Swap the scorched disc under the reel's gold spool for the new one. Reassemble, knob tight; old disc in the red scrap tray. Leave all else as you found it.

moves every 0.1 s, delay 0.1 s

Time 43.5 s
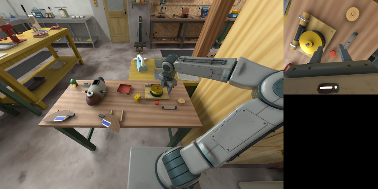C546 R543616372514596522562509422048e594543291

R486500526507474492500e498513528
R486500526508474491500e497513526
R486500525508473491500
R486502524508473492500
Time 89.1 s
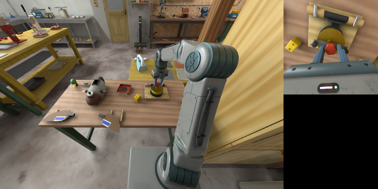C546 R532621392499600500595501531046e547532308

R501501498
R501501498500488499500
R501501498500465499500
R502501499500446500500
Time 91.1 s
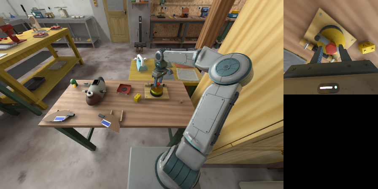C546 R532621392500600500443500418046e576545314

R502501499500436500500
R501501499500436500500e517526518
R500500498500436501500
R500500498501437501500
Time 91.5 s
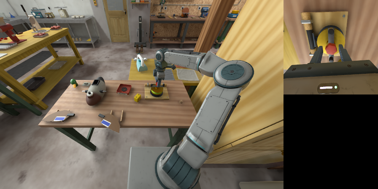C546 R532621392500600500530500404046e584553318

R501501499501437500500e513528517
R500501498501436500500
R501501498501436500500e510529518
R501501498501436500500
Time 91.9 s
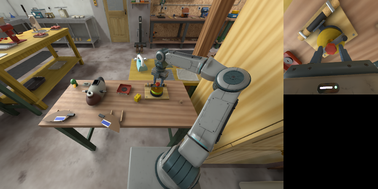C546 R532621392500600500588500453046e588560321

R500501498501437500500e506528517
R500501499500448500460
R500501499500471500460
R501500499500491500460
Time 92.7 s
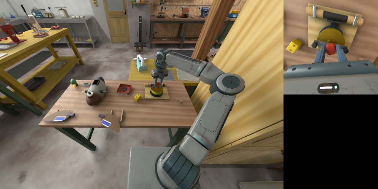C546 R532622392500600500599500513031e592567324

R501500498500563500500
R500500499499564500500
R500500499499564500500e484484499
R500500499499564500500
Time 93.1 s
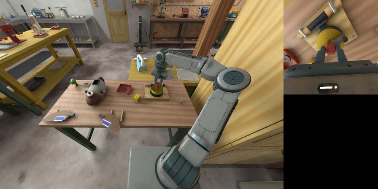C546 R532622392500600500572500431031e587558320

R500500499499564500500
R500500499499564500500e481487500
R500500499499563501500
R500500499499563501500
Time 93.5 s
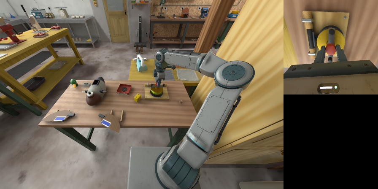C546 R532621392500600501502501400031e582551317

R500500499499564501500e480490502
R500500499499564501500
R500500499499564501500
R500500500499564502500e481494504
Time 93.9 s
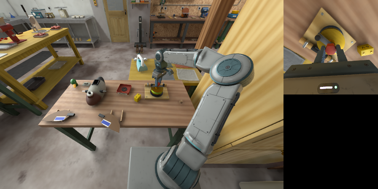C546 R532621392501600501423501436031e574543314

R500500500499563502500
R500500500499563502500
R500500500500564502500e484497505
R500500500500564502500
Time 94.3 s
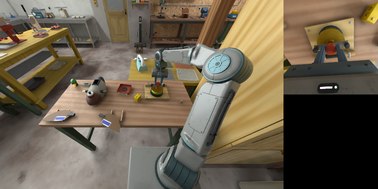C546 R533621392502600500405501531031e564537312

R501500500500563502500
R501500500501563502500
R501500500501564502500e487500505
R501500500501564501500
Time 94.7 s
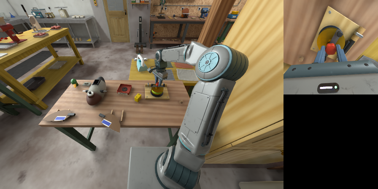C546 R533621392501600499455501589031e559535311

R501501500501564501500
R501501499501563501500
R501501499501563500500e488501504
R501501499501564500500
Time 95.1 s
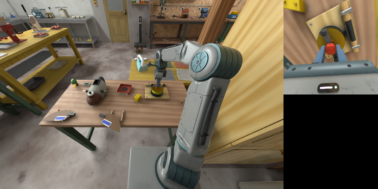C546 R533621392500600499551501586031e552533310

R501501499501564500500
R501501499501552500500
R501501499501529499500
hold
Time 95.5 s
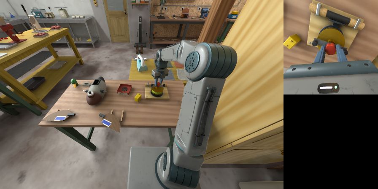C546 R533621393499600499595501532031e547532310

hold
hold
R501501499501500499515
hold
hold
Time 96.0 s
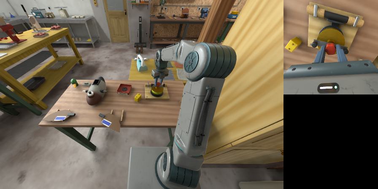C546 R533621392499600499595501531043e547532309

hold
R501500498500488500500
R501500499500465500500
R502500499500446500500e514507510
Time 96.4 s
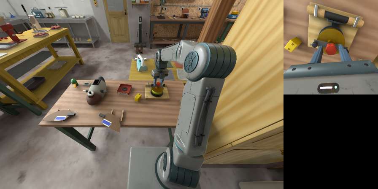C546 R533621392500600500591500542046e548532309

R502501499500437500500
R502500499500436501500
R501501499500436501500
R501500499500436501500e516509510
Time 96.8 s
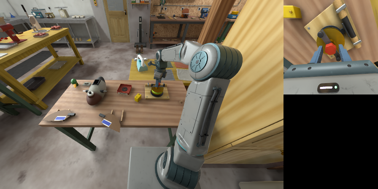C546 R533622393500600500537500593046e553533310

R501500498501436500500
R501500498501437500500e518511511
R500500498501437500500
R500500498500436500500
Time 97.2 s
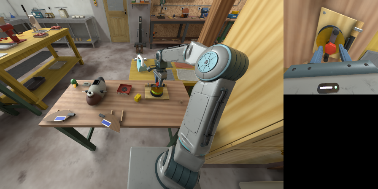C546 R532622392500600500441500581046e560536310

R500500498500436500500e519515514
R500500498500436500500
R500500498501436500500
R501500498501436500500e522519515
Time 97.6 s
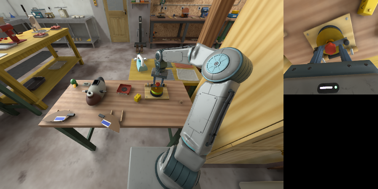C546 R532622392500600500400500504046e567539312

R501501498501437500500
R501501499500437500500
R500501499500436500500e520524517
R500500498500436500500
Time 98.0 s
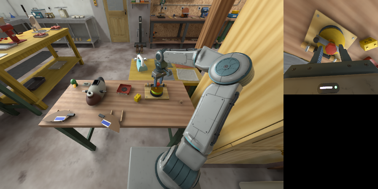C546 R532622392500600500426500432046e573543314

R501500498501437500500e520526517
R501500499501437500500
R500501499501436500500
R501501498500436500500e514528518
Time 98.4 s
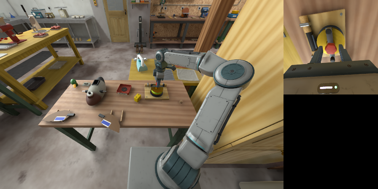C546 R532622392500600500518500402046e583553318

R500501498500436500500
R501501499500437500500
R501501499501437500500e510528517
R500500498501436501500
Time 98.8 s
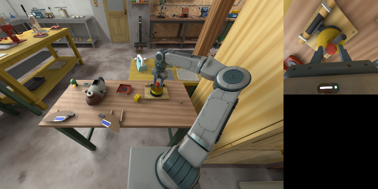C546 R532622392500600500582500443046e588559321

R500501498501436501500
R500501498501448500460e503523514
R500501498500471500460
R501501499500490500468
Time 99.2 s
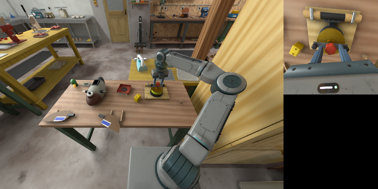C546 R532622392500600500597500524032e593568325

R501501499500499500500
R501501499500512500500
R500501499500536500500
R500501499499555500500e488487500
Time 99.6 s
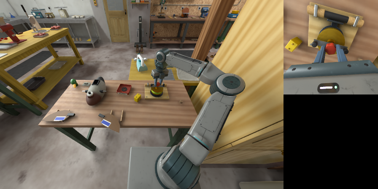C546 R532622392500600500597500522031e592567324

R500501499499563500500
R501501499499563500500
R501501499499564500500e484485500
R501501499499564501500
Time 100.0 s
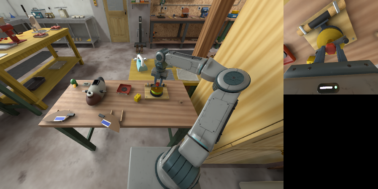C546 R532622392500600501586500449031e588560321

R501500499499564501500
R501500499499564501500e481487501
R501500499499564501500
R500501499499563501500
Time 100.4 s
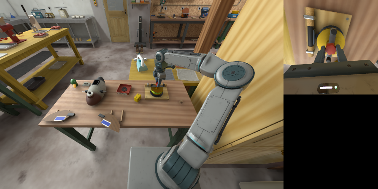C546 R532622392501600501502501400031e581549317

R500501499499563502500e481490502
R500501499499564502500
R500501499499564502500
R500501499499564502500e482495504
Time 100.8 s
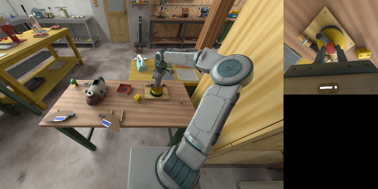C546 R532622392501600500423501436031e571542313

R500501499499564502500
R500501499500563502500
R501501499500563502500e484498505
R501501499500564502500
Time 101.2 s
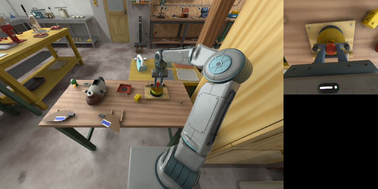C546 R532622392501600500400501509031e565538312

R500501499501564502500
R500501499501564502500e486499506
R500501499501563501500
R500501499501563501500
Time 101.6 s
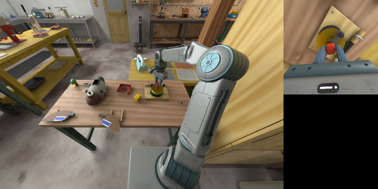C546 R532622392501600499455501589031e556535310

R500501499501564501500e487501506
R500501499501564501500
R500501499501564500500
R500501499501563500500e488503507
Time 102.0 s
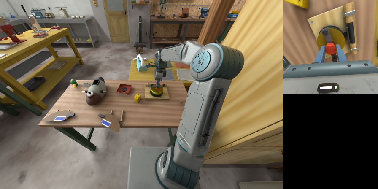C546 R532622392500600499542501591031e550533309

R500501499501563500500
R501501499501552500500
R501501499501529499500
R501501499501510499500
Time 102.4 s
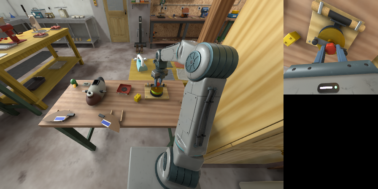C546 R532622392499600499594501535031e546532308

hold
hold
R501501499501499499515
hold
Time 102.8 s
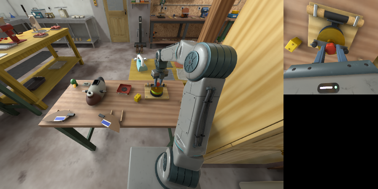C546 R532622392499600500595501531031e546532308

hold
R500501499500500500500
R501501499500489500500
R501501499500466500500
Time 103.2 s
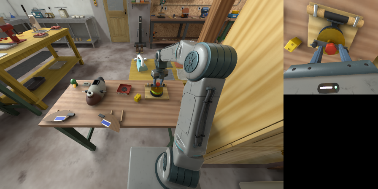C546 R532622392500600500595500532046e546532308

R502500499501447500500e514508511
R502500499500439500500
R503501500500438500500
R503501500500437501500
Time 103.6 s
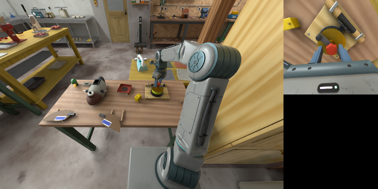C546 R533621392500600500558500581046e551533310

R502501499500437501500e517509510
R501500499501438500500
R500500499501438500500
R500500498500437500500e518512512
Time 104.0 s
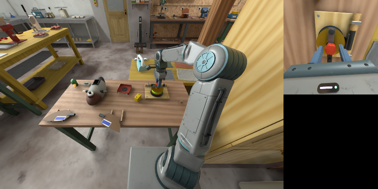C546 R532622392500600500464500593046e558535310

R500500497500437500500
R500500498500438500500
R500500498501438500500e520516513
R500500498501438500500
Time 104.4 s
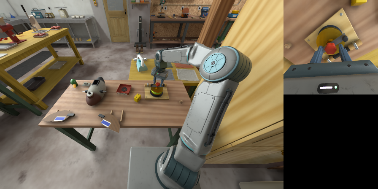C546 R532622392500600500405500532046e564538311

R502500498500438500500
R501500499500437500500e521520516
R501501499500437500500
R501500498501438501500
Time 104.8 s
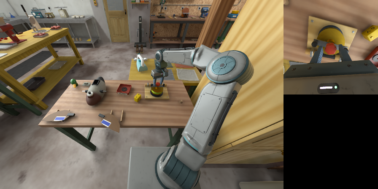C546 R532622392500600500416500446046e573543314

R500500498501438500500e520524516
R501501498501438500500
R502501499500438500500
R501501499500438500500e516526518
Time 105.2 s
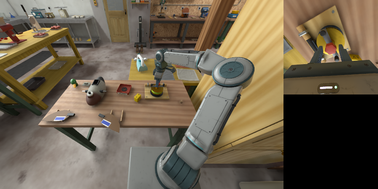C546 R532622392500600500476500403046e579548316

R500500498501438500500
R500501498501437500500e514528517
R500501498501437500500
R500501499500438500500
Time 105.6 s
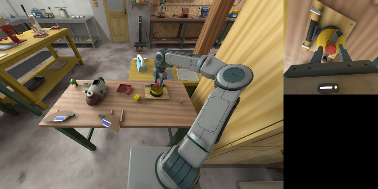C546 R532622392500600500568500427046e588559321

R501500499501438500500e508527517
R500500499501438500500
R501501498501438500500e506527516
R500501498501437500500
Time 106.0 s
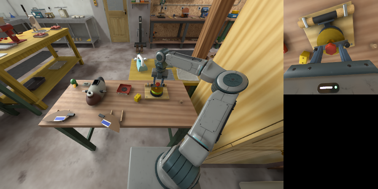C546 R532622392500600500600500506046e592567324

R501501499500448500500
R501501499500472500500
R500500499500491500500
R500500498
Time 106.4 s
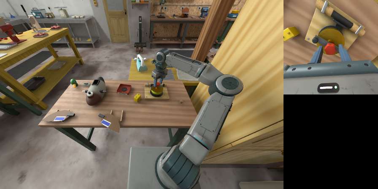C546 R532622392500600500580500560046e593571326

hold
R501501499500501500460
R501501499500501500460
R500500498500500500460
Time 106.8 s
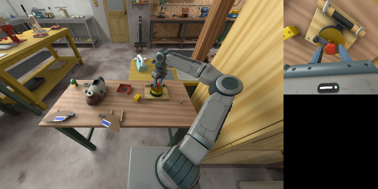C546 R532622392500600500580500560043e593571326

R501500499500500500490e497508507
R501500499500511500490e496504506
R501500499500535500490
R501500499500554500500e490486499
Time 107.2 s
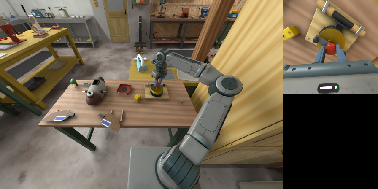C546 R532622392500600500586500551030e593570326

R501500499500562500500
R501500499499564500500e487484499
R500500499499564500500
R500500499499564500500e484485499
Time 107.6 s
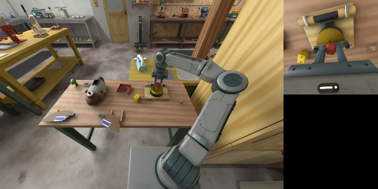C546 R532622392500600500598500478030e591564323

R500500499499563500500
R500500499499563501500
R501500499499564501500e482486501
R501500499499564501500
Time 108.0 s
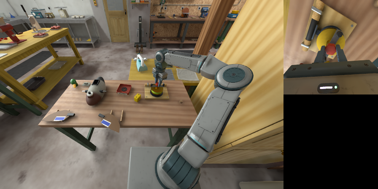C546 R532622392500600501544501410030e585554319

R500500499499564501500
R500500499499563502500e481490502
R500500499499563502500
R500500499499563502500
